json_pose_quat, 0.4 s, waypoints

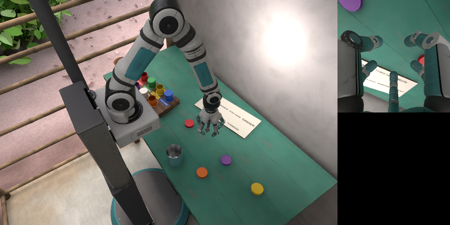R 410 -142 139, 0 1 -100, 16 99 1, 69, tips 0 -43 146, 40 -13 147, 25 34 146, -25 34 147, -40 -13 147. Base. Camera -66 -694 1123, 28 59 -76, 86 -51 -9
{"arm": {"position": [0.410, -0.142, 0.139], "rotation": [0.001, 0.082, 0.997, 0.005], "gripper": 0.069, "thumb": [0.000, -0.043, 0.146], "index": [0.040, -0.013, 0.147], "middle": [0.025, 0.034, 0.146], "ring": [-0.025, 0.034, 0.147], "little": [-0.040, -0.013, 0.147]}, "base": [0.000, 0.000, 0.000]}

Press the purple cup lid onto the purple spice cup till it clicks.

{"arm": {"position": [0.416, -0.260, 0.118], "rotation": [0.001, 0.082, 0.997, 0.001], "gripper": 0.070, "index": [0.041, -0.014, 0.146], "ring": [-0.026, 0.035, 0.147], "little": [-0.041, -0.013, 0.147]}}
